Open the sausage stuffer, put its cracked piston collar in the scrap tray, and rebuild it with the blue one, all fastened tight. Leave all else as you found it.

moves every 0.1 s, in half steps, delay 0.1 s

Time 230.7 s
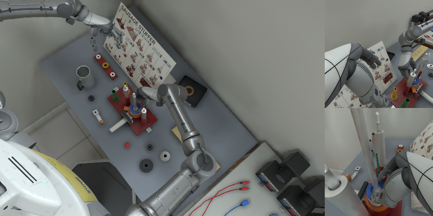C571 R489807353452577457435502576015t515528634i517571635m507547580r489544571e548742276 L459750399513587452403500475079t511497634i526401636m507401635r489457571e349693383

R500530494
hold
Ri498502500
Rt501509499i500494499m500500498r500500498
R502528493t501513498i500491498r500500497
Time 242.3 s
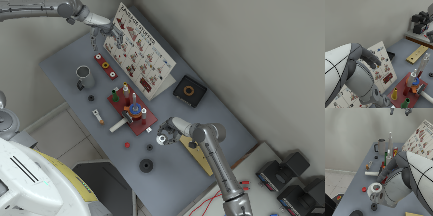C571 R518773311449579466443500582017t515527634i516571636m507549568r489547560e576719223 L459750399512587451403500475079t511497634i526401636m507401635r489457571e349693383

R465416548500494500500t502519495
R455430559500494500500t502519495
R449446567500494500500t502519495
R446462575501494502500t502519495e479496596
R441476579501496502500t502519495e472496603
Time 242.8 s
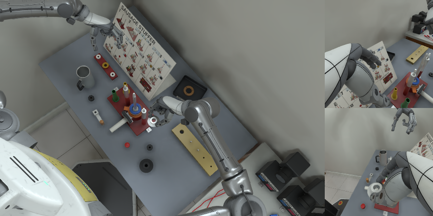C571 R508755326452579462439501579017t515527634i516571636m507549568r489547560e575711240 L459750399512587452403500475079t511497634i526401636m507401635r489457571e349693383

R440488580500496500500t502519495
R440496580500496500500t502519495
R446498575t502519495
R452498564503498500500t502519495
R465500545503498500500t502519495e469502553
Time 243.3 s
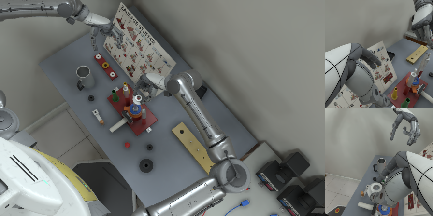C571 R492753347453578460436501577017t515527634i516571636m507549568r489547560e566712265 L459750400512587451403500475079t511497634i526401636m507401635r489457571e349693383

R479500528t502519495
R491500511t502519495
R498498501t502519495
Rt502519495
Rt502519495
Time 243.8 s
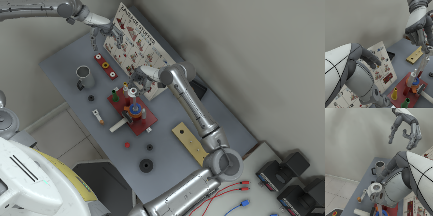C571 R488753353453579460435500576017t515527634i516571636m507549568r489547560e561712274 L459750399512587451403500475079t511497634i526401636m507401635r489457571e349693383

R500500497t502519495
R502508496t502519495
R502518496t502519495
R500526494t502519495
R500528494t502519495
R500530497t502519495
